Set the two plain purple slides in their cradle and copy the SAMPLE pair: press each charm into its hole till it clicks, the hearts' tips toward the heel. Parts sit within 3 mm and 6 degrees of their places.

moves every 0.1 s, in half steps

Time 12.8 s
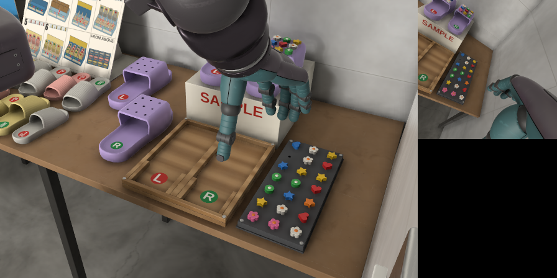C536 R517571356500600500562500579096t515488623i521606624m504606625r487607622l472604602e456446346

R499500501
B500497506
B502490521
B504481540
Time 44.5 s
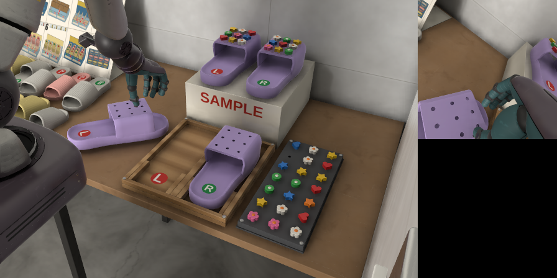C536 R463634479494600504545499589036t516520624i521568625m504573625r488590622l473571609e455501420

R602500410499502501500t499487500i500518500m500513500r499497500l500517500e596502413
R609500423t499485500i500521500m500517500r499500500l499522499e591506413
R581500449i500516500m500513500l500517498e563506436
R545500472r500502500e534504466
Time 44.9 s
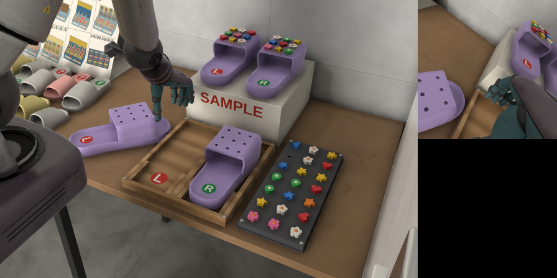C536 R479634468493600504546500589069t514505624i521589625m504589625r487590622l472592608e470502406

hold
hold
hold
R500492497t500498500i500502500m500502500r500502500l500502499
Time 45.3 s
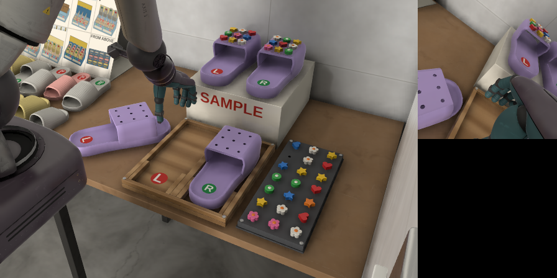C536 R480634467493600504546500589071t515504624i521590625m504590625r487590622l472592608e471502405

R499486499t501486499i500513500m500514500r500511500l500511495
R493484501500504500500t501480496i500521496m500521497r500521497l499517490
R483486505500510500500m500518497l499516491
R470492512500520500500t500491497
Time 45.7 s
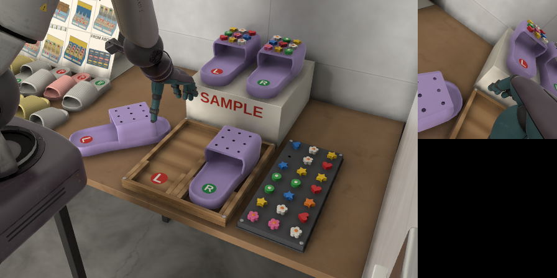C536 R479632468493600504549500587096t516485621i521607624m504610623r487610619l472606601e468500405

R458498517500530500500i500504498l499505496
R448502521500538500500
R443502524500544500500
R440500526500546500500
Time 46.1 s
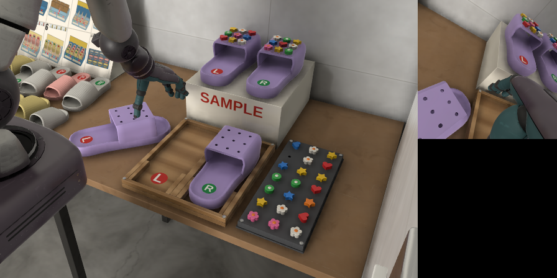C536 R470632472494600505567500575096t515483621i521607624m504611622r487612619l472607600e455498415

R438500528499548499500
R438500528500548497500
R437502526500546497500
R438508525500544500500
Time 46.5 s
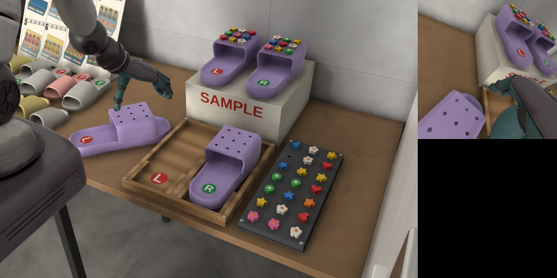C536 R460632477496600507584499554096t515483621i521607624m504612622r487612619l472607600e434498425

R446514521500540500500
R460528513499530501500
R476536506500518500500
R490530501500508500500
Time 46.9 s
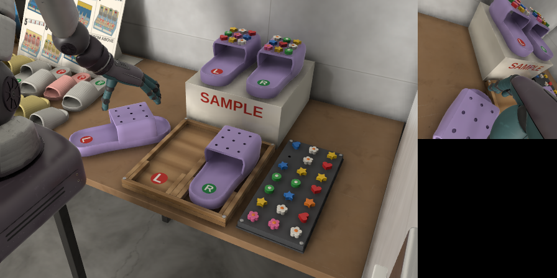C536 R454636480497600507592500540096t515483621i521607624m504612622r487612619l472607600e425502431

hold
hold
hold
hold
R500516500
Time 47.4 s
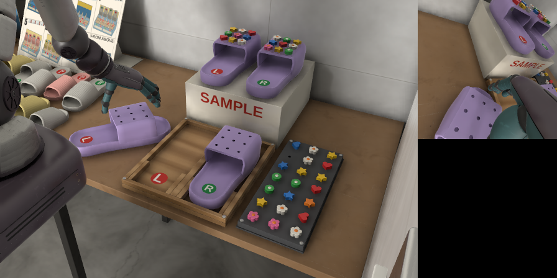C536 R453638480497600507592500539096t515483621i521607624m504612622r487612619l472607600e425504433

R500534500
R501546499
R501544499
R502528496
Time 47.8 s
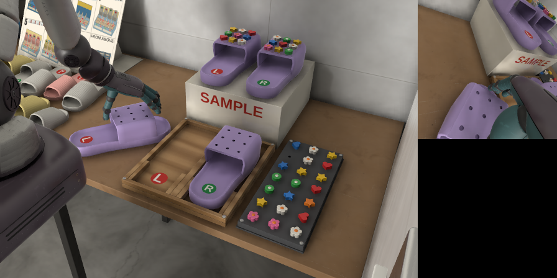C536 R453644480497600507592500539096t515483621i521607624m504612622r487612619l472607600e425509438

hold
R500502497i500504497
Ri500505497
Ri500506496
Ri501506495
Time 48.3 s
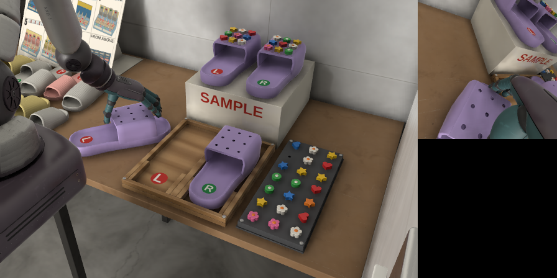C536 R453646480497600507592500539096t515483621i521609623m504612622r487612619l472607600e425510439

Rt500512504i500498501m500488503r500489503l500489506
hold
Rt500511503i500499500m500489502l500490505
Rt500494498i500501499m500494501r500492501l500495502
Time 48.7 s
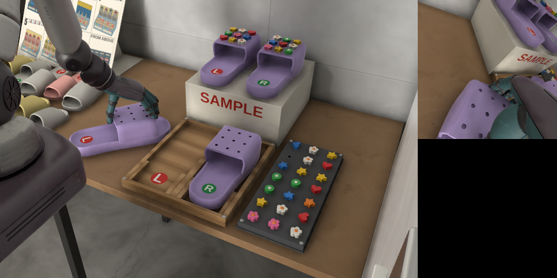C536 R453646480497600507592500539096t515491623i521608623m504602625r487603621l473595607e425510439

Rt500502500i500495502m500498500r500498501l500505498
Rt500513502i500492502m500497500r500498500l500508497
Rt500524504i500489503m500498500
Rt500520503m500496500l500502499
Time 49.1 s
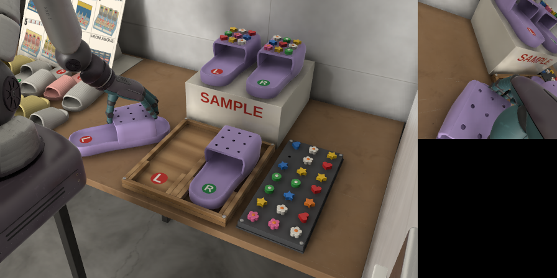C536 R453646480497600507592500539096t516491623i521604625m504600625r487602621l473598605e425510439

Rt500526504i500483503m500487500r500496501l500494503
hold
Rt499526504
Ri500487502m500490500r501498500l499500500
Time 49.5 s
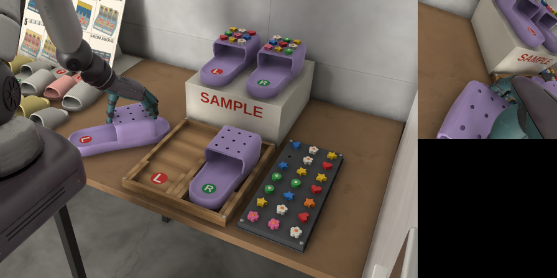C536 R453646480497600507592500539095t516489623i521601625m504598625r487600622l473594608e425510439

hold
hold
R501482499
R501464499
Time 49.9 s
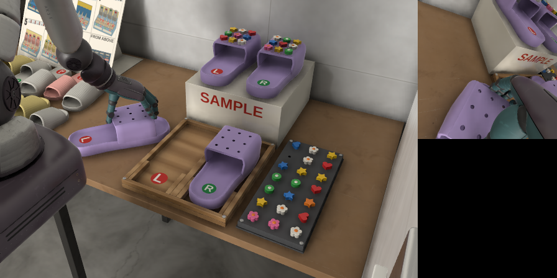C536 R453646480496600507592501539095t515489623i521601625m504598625r488600621l472594608e425510438

R503446497
R507440493501496499500i500488502r500497501l501501500
R527444485500486500500
R550456475500474500500
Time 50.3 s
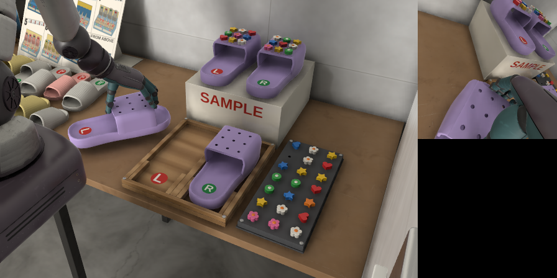C536 R454637479497600507591500541095t515490624i521601625m504598625r488601622l473595607e425503432

R572474463500464500500
R582486456500456500500r500498500
R587494452500454500500
R587498452500452500500
